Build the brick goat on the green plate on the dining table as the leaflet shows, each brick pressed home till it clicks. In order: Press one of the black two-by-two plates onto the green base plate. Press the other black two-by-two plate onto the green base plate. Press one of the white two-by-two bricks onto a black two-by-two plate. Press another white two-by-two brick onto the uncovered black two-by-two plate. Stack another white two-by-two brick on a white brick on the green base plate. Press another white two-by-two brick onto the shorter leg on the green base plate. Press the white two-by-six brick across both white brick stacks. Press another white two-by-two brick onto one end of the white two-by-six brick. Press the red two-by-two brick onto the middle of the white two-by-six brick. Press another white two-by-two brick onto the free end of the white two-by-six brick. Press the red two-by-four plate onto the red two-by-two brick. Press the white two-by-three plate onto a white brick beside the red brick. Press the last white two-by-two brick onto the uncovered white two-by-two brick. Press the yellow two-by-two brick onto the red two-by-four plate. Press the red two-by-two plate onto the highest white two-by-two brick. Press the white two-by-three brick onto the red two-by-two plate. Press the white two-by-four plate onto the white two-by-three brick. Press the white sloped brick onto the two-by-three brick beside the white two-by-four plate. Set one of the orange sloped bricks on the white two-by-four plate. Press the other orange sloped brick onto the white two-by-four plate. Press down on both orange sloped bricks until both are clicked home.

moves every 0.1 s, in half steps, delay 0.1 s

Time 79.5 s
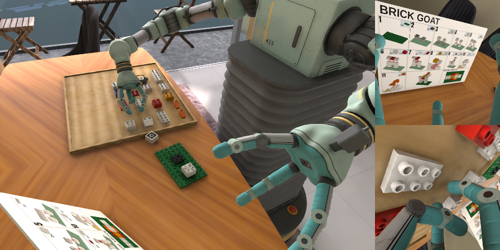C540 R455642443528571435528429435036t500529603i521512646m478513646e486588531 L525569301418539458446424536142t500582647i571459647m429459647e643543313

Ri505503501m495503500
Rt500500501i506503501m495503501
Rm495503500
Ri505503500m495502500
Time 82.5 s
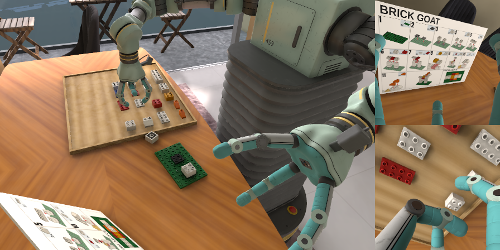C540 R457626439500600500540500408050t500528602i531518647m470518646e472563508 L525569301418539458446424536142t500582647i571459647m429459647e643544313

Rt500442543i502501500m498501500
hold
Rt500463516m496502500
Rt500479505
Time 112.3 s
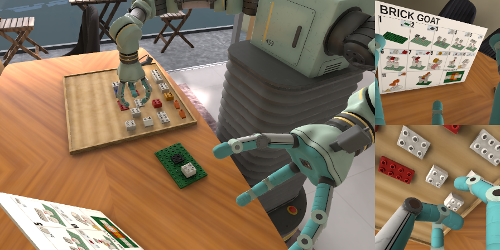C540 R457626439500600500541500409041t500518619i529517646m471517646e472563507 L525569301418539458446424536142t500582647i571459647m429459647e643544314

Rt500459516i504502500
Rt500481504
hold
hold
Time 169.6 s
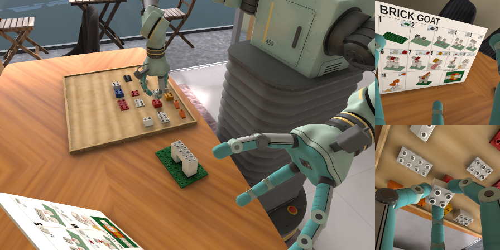C540 R478623443499600502455498589028t500482645i522512646m480512645e473541508 L525569301418539458446424536142t500582647i571459647m429459647e643544313

R559480362501492503500
R559482362501492503500m519496492
R561482363502492501500t500506498
R561484363500492500500
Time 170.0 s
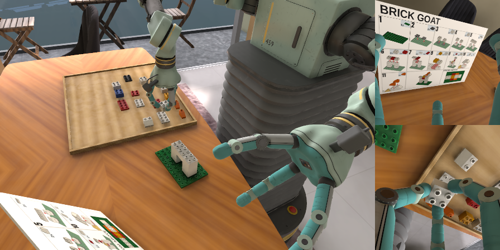C540 R487620421498600503451497587028t500482645i522512646m480512645e473540484 L525569301418539458446424536142t500582647i571459647m429459647e643544314

R561486363500492500500i479494490
R559490362499492502500t500505498
R559494362499492502500
R556496369499494502500m519497492
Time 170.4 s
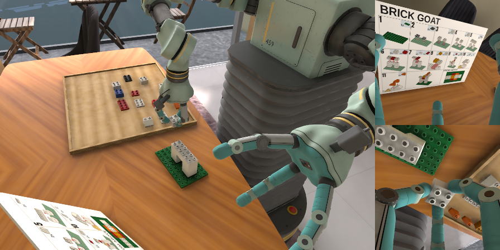C540 R497617398498600504447496585028t500482645i522512646m480512646e479539461 L525569301418539458446424536142t500582647i571459647m429459647e643544313

R554500379499496502500
R545510400499496502500i478494490
R536520422
R523528451
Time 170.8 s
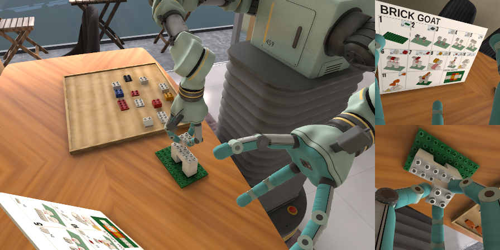C540 R505617378497600504445495583028t500482645i522512646m480512646e489541442 L525569301418539458446424536142t500582647i571459647m429459647e643543313

R513528475
R506522492t500504498
hold
R501506503
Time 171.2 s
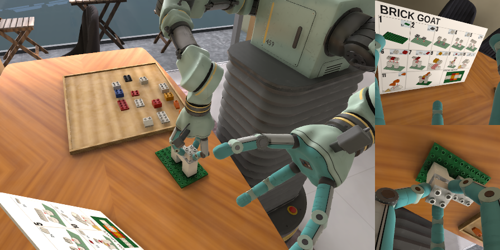C540 R508620371497600504444495583028t500482645i522512646m480512646e494544435 L525569301418539458446424536142t500582647i571459647m429459647e643543313

hold
hold
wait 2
R499500506
Rt501503499i477495490
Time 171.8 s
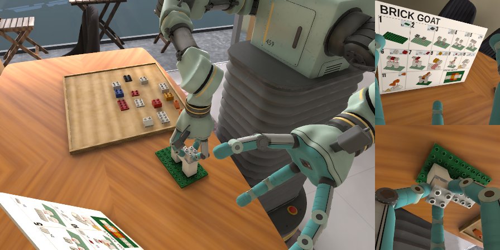C540 R508621371496600504444495583028t500481645i522512646m480512646e494545435 L525569301418539458446424536142t500582647i571459647m429459647e643543313

hold
hold
hold
R502506501500506500500
R503510499500512500500
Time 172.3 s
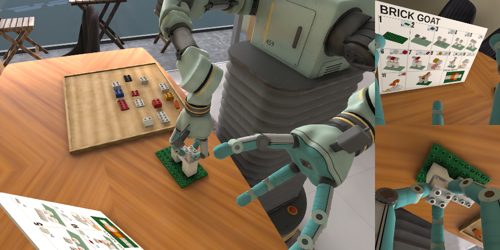C540 R508621372496600504444495583029t500481645i522513646m480512646e493544436 L525569301418539458446424536142t500582647i571459647m429459647e643543313

R503514499t501503499
Rt501503499
R499508502t501503499
R496504505t501503499
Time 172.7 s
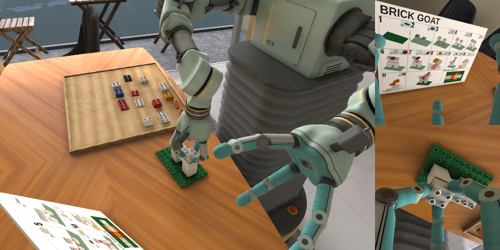C540 R508623371497600504448495585029t500481645i522513646m480512646e494546435 L525569301418539458446424536142t500582647i571459647m429459647e643543313

R499504506t501503499
R502504505t501503499
R503506503t501503499
R501508503t501503499
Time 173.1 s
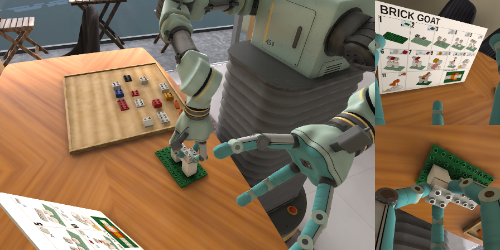C540 R508623371497600504448495586029t500481645i522513646m480512646e494546435 L525569301418539458446424536142t500582647i571459647m429459647e643543313

R501516503t501503499
R501522503t501503499
R501526503t501503499
R501524503t501503499
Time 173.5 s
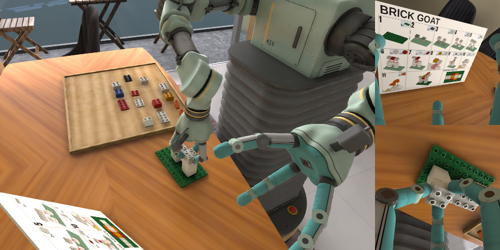C540 R508624371497600504448495586029t500482645i522513646m480512645e494547435 L525569301418539458446424536142t500582647i571459647m429459647e643543313

Rt501503499
Rt501503499
R501514503t500509495i483490492m516491493
R503510503
R503504503
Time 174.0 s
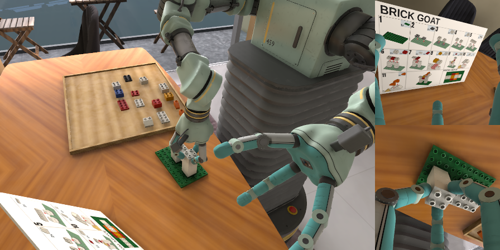C540 R508625371496600504449495586028t500482645i521512645m479511645e494547435 L525569301418539458446424536142t500582647i571459647m429459647e643543313

R503500503i483491493
hold
Rt500509496i483492493
hold
hold
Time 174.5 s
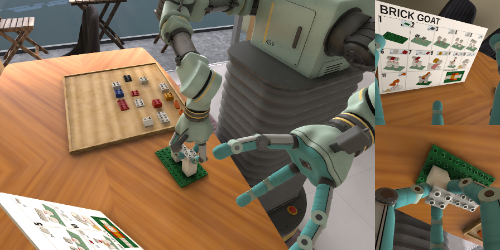C540 R508625371496600504448495586028t500481645i522511645m479510645e494547435 L525569301418539459446424536142t500582647i571459647m429459647e643543313

Rt500505498i491496497m508496497
Rt500501500i499500500m501500500
Rt500499500i501501500m499501500
Rt500497500i502501500m498501500
Rt500496500i503502500m497502500
Rt500496500m497502500
hold
